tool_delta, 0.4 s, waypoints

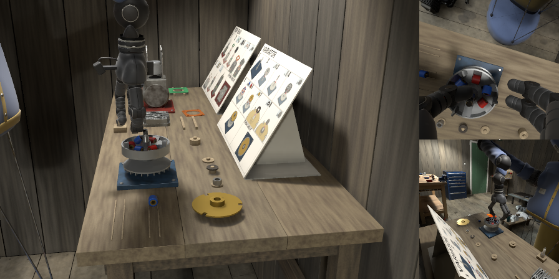R -186 331 1026, -6 100 4, -35 -6 94, 55, tips 0 -38 164, 15 40 170, -15 40 170. Base. Camera 456, 0 34 94, 100 0 0

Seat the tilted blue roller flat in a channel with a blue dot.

R490504489503502527533t500483512i500515509m500516508 B500500500
